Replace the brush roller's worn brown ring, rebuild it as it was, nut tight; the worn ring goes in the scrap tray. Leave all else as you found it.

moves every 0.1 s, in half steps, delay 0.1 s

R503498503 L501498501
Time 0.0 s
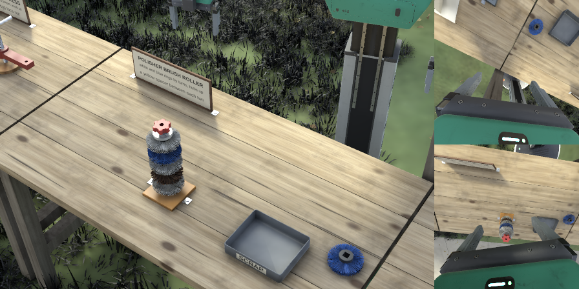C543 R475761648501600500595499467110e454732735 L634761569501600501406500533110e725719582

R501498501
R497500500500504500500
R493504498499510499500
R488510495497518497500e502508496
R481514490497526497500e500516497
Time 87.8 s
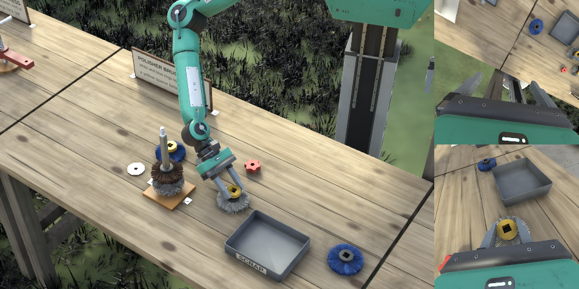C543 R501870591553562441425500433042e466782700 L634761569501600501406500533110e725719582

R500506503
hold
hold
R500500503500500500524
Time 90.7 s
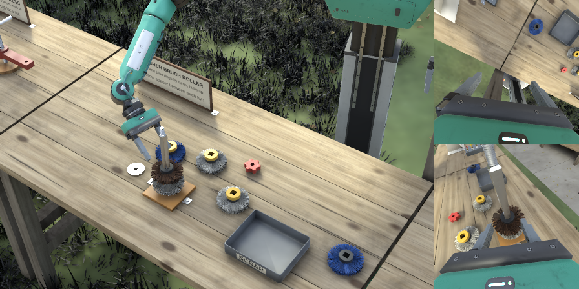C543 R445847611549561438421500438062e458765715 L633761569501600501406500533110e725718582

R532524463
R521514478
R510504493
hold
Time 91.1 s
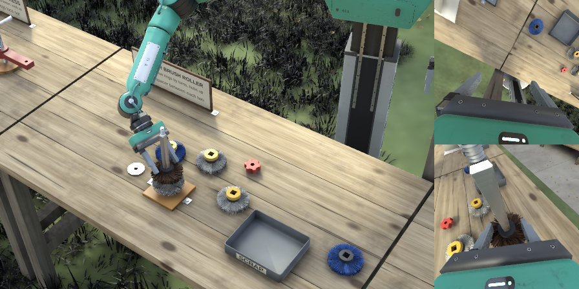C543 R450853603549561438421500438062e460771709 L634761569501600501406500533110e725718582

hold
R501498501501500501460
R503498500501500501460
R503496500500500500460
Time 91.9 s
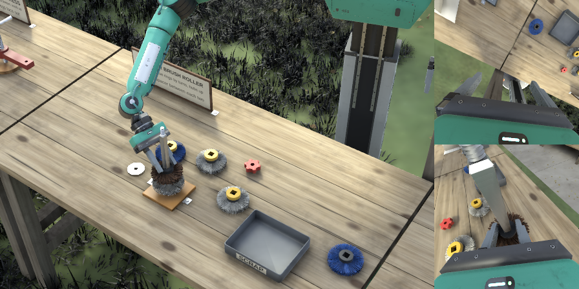C543 R451853603548562438421500438039e460770709 L634761569501600501406500533110e725718582

R501430501
R501402501
R501386501500500500500
R503382503
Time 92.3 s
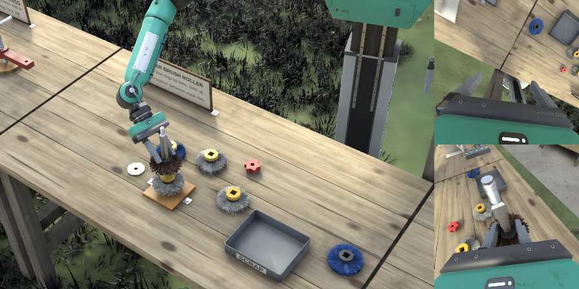C543 R451840603548562438421500438039e456762714 L633761569501600501406500533110e725718582

R503382503
R503382503
R503384503
R504388502
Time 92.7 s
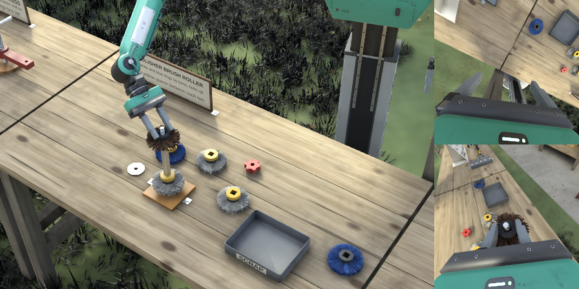C543 R450816603548562438421500439039e453749720 L634761569501600501406500533110e725718582

R516410494500500500500
R528438483
R546478467
R562512455e499526466
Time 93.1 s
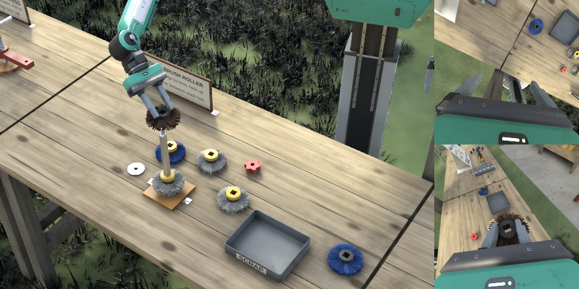C543 R453797601548562438421500439039e452741723 L634761569501600501406500533110e725718582

R575538446
R580548442
R581554440
R580554442
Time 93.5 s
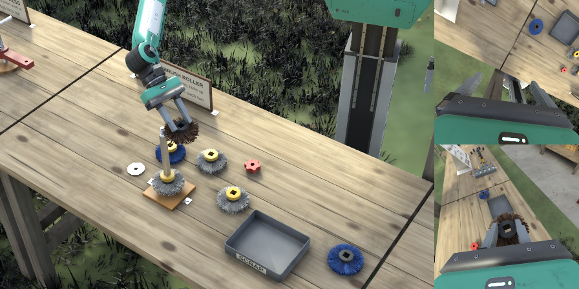C543 R467803590548562438421500438039e452748715 L633761569501600501406500533110e725719582

R581554443
R581554443
R580552442
R578552440
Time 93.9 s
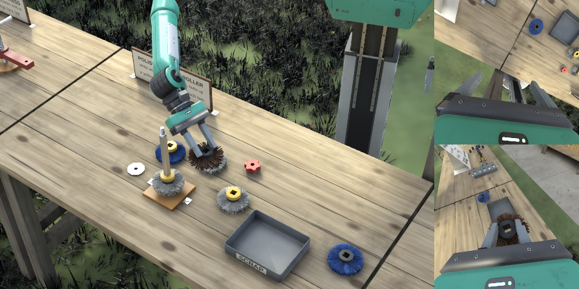C543 R484816577549562438421500438039e455760702 L634761569501600501406500533110e725719582

R580554442501502501500
R580554442
R580554442e537538424
R580554442
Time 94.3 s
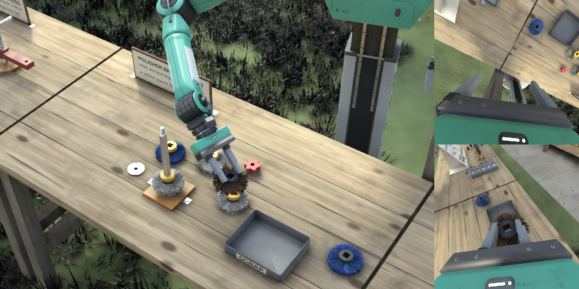C543 R498826566548562438421500439039e461769688 L634761569501600501406500533110e725719582

R580552442
R578554443
R565560452
R547568466
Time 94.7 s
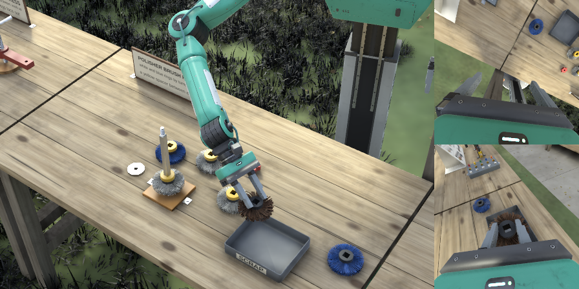C543 R517840551548562438421500439039e470778673 L634761569501600501406500533110e725718582

R526566484
R509556498
R500534503
hold
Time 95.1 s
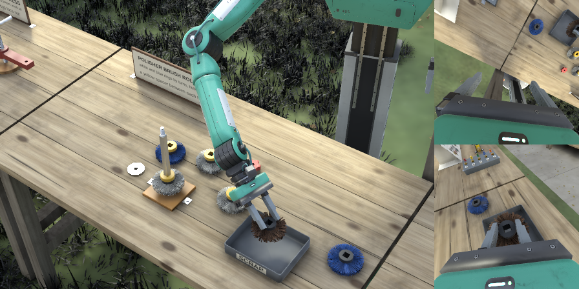C543 R524852546548562438421500439039e479786666 L634761568501600501406500533110e725718582

hold
hold
hold
hold
R497496503
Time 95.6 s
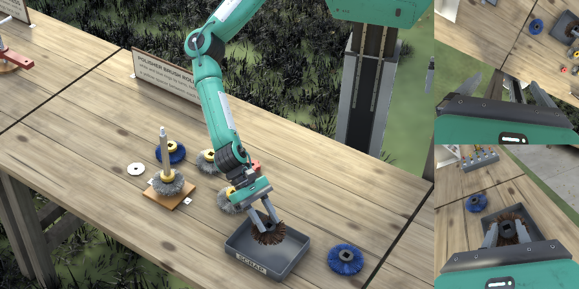C543 R524855546548562438421500439039e480787666 L634761569501600501406500533110e725718582

hold
hold
hold
R501516501
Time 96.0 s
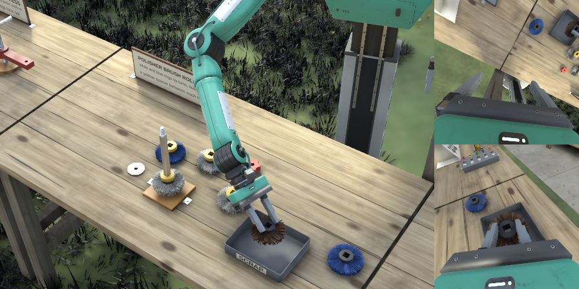C543 R523855546548562438421500439039e480787666 L634761569501600501406500533110e725718582

R501536501
R501560501
R501570501
R503560503
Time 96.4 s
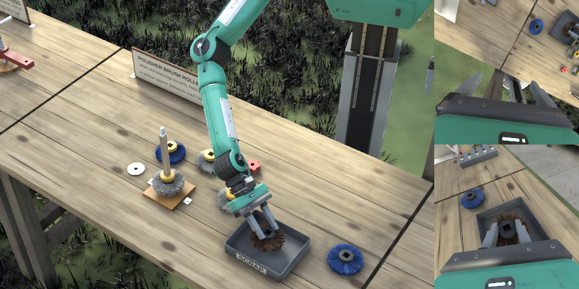C543 R523865546548562438421500439039e485791665 L634761569501600501406500533110e725718582

R500536503
R499514501
hold
hold
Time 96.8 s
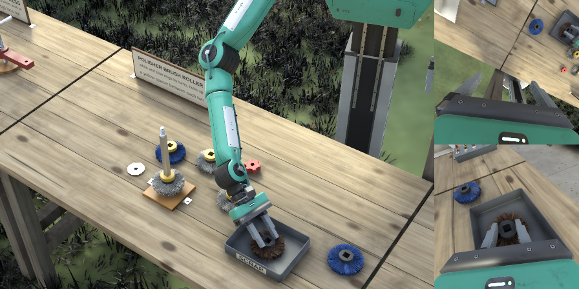C543 R524871546548562438421500439039e491795664 L634761569501600501406500533110e725718582

hold
R500498503500500500500
hold
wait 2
R501498501500500500523
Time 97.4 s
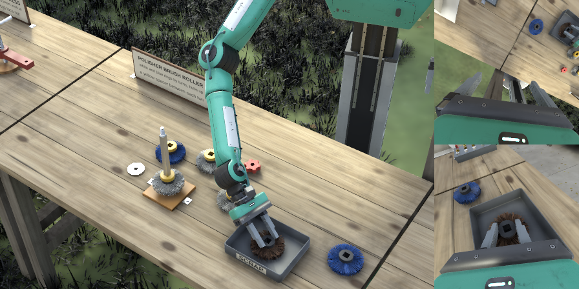C543 R524871546548562438421500439039e491795664 L634761569501600501406500533110e725718582

hold
hold
hold
R500496503
R497486506
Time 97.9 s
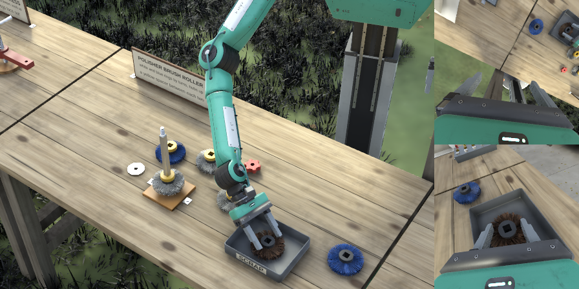C543 R524872546548562438421500439062e491796664 L634761569501600501406500533110e725718582

R497472508500498500540
R508462509500500500540
R525458504500500500540
R554468497500500500522
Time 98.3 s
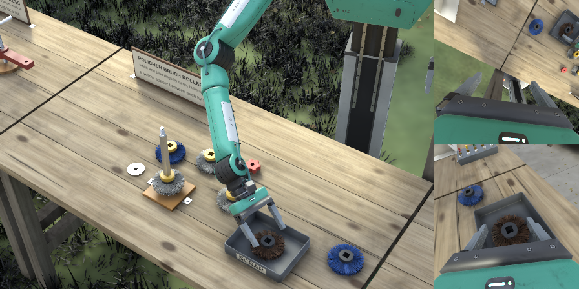C543 R525866547548562438421500439099e487793665 L634761569501600501406500533110e725718582

R578482489
R597492482500502500500
R602494481
R603494483
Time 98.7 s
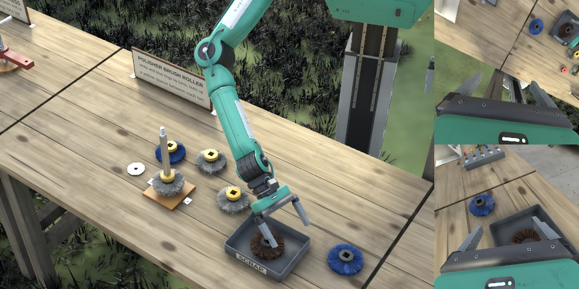C543 R542863544548562438420500439110e488791661 L634761569501600501406500533110e725718582

R603494483
R601494484499502501500
R599496484
R581498489500502500500
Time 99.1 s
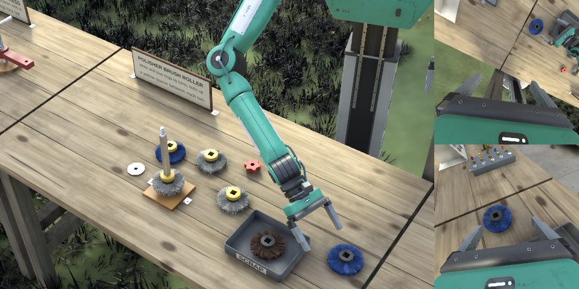C543 R563862540547562437420499440110e496792652 L634761569501600501406500533110e725718582

R556496493
R527496497
R508498500
R500498503
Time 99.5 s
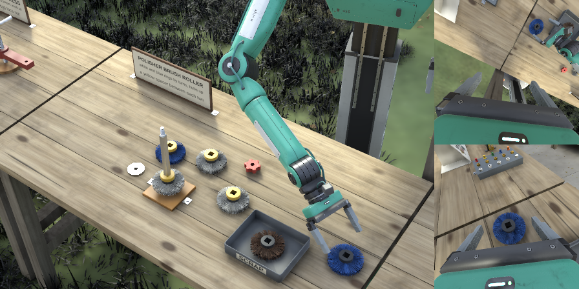C543 R574862537547562437420500440110e505795649 L634761569501600501406500533110e725718582

hold
hold
hold
R504512496
R511530488
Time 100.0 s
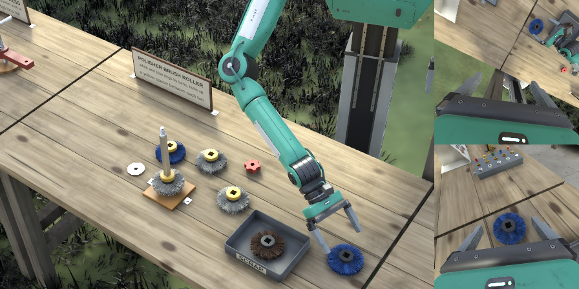C543 R574862537547562437420500440110e505795649 L634761569501600501406500533110e725718582

R516546482
R517554480
R512548486500500500500
R507534493
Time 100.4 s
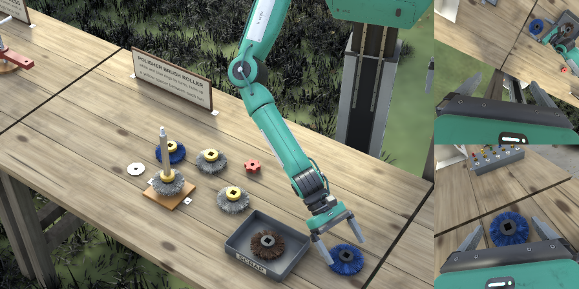C543 R577871534547562437420500440110e513795643 L634761569501600501406500533110e725718582

R501518501
R500504503499500499500
R498496504
hold
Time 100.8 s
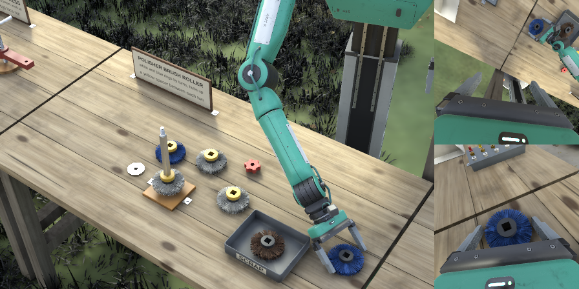C543 R577876532547562437420500440110e519797642 L634761569501600501406500533110e725718582

R500496503500500500460
R500496503500500500460
R501496504500500500460
R500496506500500500490
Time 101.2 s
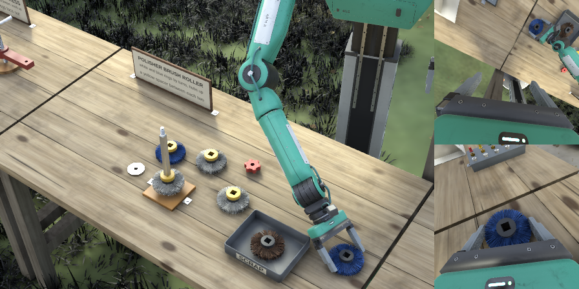C543 R577876532547561437420500440096e519797642 L634761569501600501406500533110e725718582

R500492503500500500490
R499476501500500500490
R496454504
R484432512
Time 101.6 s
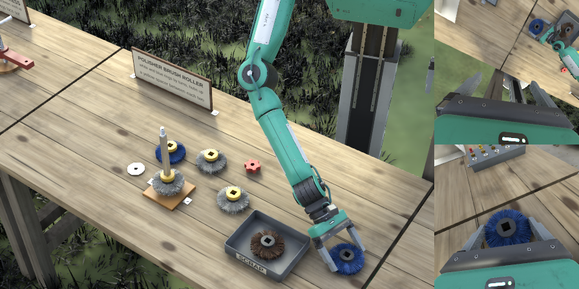C543 R578875532547562437420500440096e518796642 L634761569501600501406500533110e725718582

R471420521
R446426535500500500500
R425438546
R414446554
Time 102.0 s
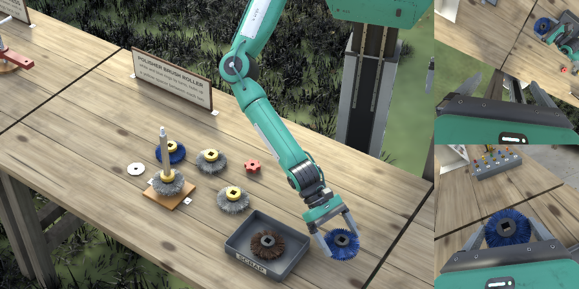C543 R573862534547562437420500440096e503791646 L634761568501600501406500533110e725718582

R412446552
R412448552
R412448552500498500500e420450548
R412450552
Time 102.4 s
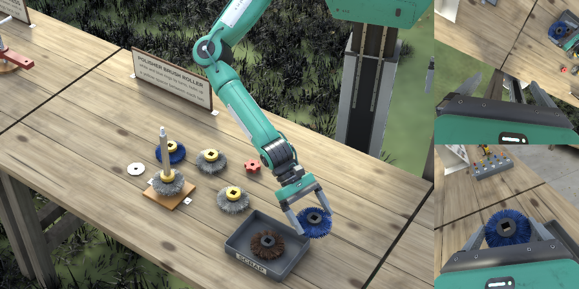C543 R553850546547562437420500440096e484785658 L634761569501600501406500533110e725718583

R411448551
R411448551
R412448552
R412448552
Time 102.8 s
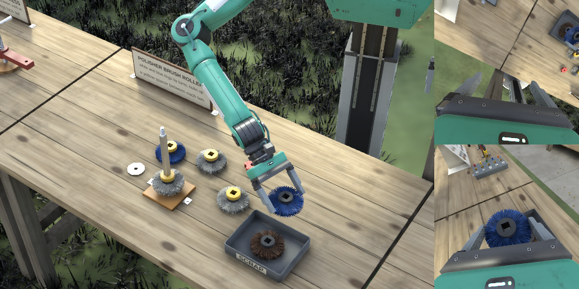C543 R534839556547562437420500440096e469775671 L634761569501600501406500533110e725718582

R412448552500498500500
R414448551
R414448551
R414450551
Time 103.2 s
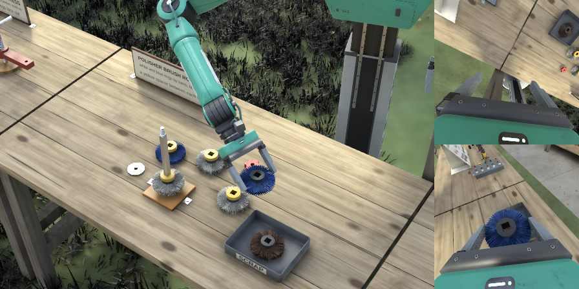C543 R517830566548562437421500439096e459765685 L634761569501600501406500533110e725718582

R414450551
R414448551
R414448551500498500500
R414448551
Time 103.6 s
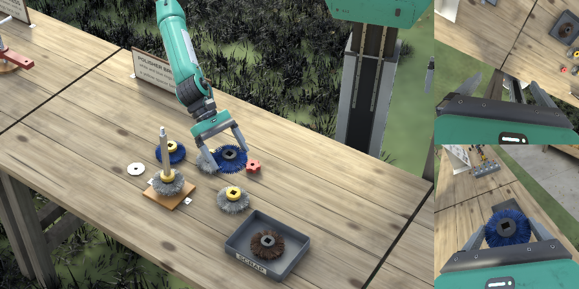C543 R496818578547562438420500439096e454757700 L634761569501600501406500533110e725718582

R412448549
R414450551
R414450551
R411458551
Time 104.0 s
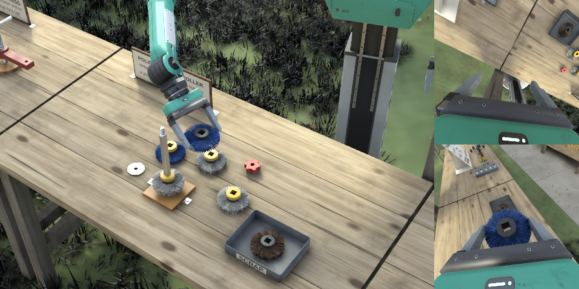C543 R477808588548562438421500439096e452748712 L634761569501600501406500533110e725718582

R411470551499498499500
R415490549
R424508544
R449522530e499494499
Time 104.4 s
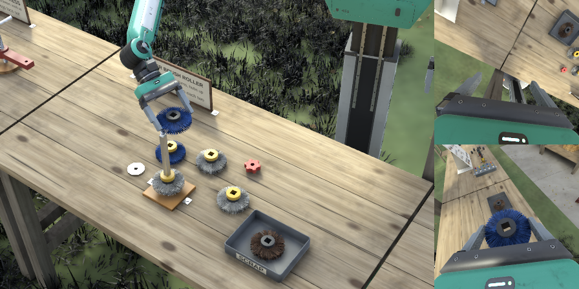C543 R458802599549562438421500438096e451742720 L634761569501600501406500533110e725718582

R475524514e500504494
R494514505
hold
hold
